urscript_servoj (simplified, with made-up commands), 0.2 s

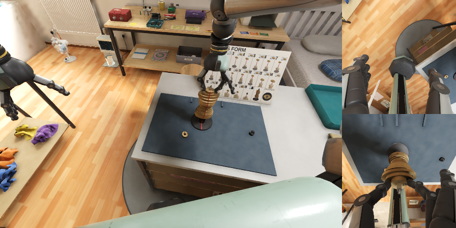R joints 125 29 -139 86 -68 44 -115, 530 -267 252, -20 6 -98, -30 -95 0, 34, tips 0 -27 145, 23 91 138, 0 25 147, -23 90 138. L joints 139 46 -134 101 -80 31 -112, 496 344 331, 1 1 -100, 40 -92 0, 126, tips 0 76 145, 23 -74 147, 0 -74 147, -23 -74 147. Torso joints 734. Base. Camera 99 -13 677, 60 -11 -79, -19 -98 0
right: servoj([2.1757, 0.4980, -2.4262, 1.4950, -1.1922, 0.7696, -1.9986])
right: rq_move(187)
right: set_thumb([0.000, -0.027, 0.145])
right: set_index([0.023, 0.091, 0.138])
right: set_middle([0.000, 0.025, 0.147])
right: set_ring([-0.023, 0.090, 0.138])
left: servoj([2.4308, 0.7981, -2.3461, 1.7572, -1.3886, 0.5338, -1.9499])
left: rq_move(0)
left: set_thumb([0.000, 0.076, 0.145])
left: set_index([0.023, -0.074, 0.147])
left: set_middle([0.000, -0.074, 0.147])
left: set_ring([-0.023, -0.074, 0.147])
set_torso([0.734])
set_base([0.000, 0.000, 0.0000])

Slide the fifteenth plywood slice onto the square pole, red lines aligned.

right: servoj([2.1748, 0.4972, -2.4276, 1.4924, -1.1916, 0.7696, -2.0003])
right: rq_move(217)
right: set_thumb([0.000, -0.025, 0.145])
right: set_middle([0.000, 0.022, 0.146])
right: set_ring([-0.023, 0.090, 0.139])
set_base([0.000, 0.000, -0.0001])
